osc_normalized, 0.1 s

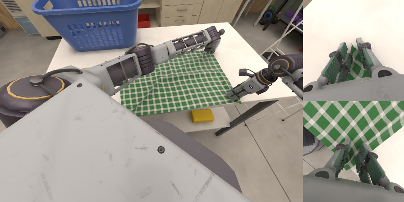R 628 -76 25, 6 23 -97, 97 -23 0, 25. L 911 169 32, 74 0 -67, 0 -100 0, 25. Camera 81 42 532, 42 33 -85, 61 -79 0

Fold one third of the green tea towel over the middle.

[-0.001, -0.005, 0.006, 0.000, 0.000, 0.000, 0.74, 0.000, 0.000, 0.000, 0.004, -0.005, 0.003, 0.74]
